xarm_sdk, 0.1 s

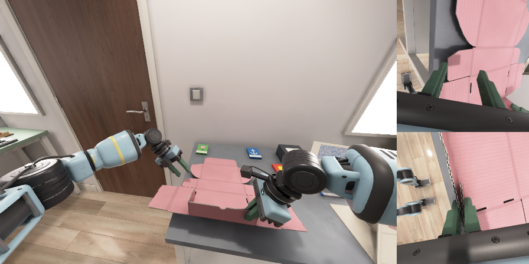R 464 -80 130, 4 35 -94, 100 2 5, 7. L 630 179 85, 1 -61 -79, 1 -79 61, 50. Base. Camera 207 18 529, 86 18 -47, 20 -98 0
right.set_servo_cartesian([463.5, -80.4, 130.1, 177.2, -20.2, 92.1])
right.set_gripper_position(55)
left.set_servo_cartesian([630.0, 178.8, 85.1, 142.4, -0.3, 0.7])
left.set_gripper_position(389)
base.move(0.0, 0.0, 0.0)

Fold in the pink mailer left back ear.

right.set_servo_cartesian([463.5, -80.4, 130.1, 177.4, -20.2, 92.1])
right.set_gripper_position(0)
left.set_servo_cartesian([625.3, 165.3, 46.7, 142.5, -0.1, 0.7])
base.move(-0.1, 0.0, 0.0)
